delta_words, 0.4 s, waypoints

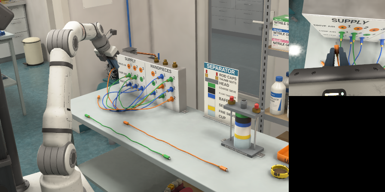R -175 554 1798, 32 87 39, 78 0 -63, 11. Base. Camera 722, -2 37 93, 100 6 0

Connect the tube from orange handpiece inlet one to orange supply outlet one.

R right 16 down 11 away 4 cw 10 close 11 B500500500
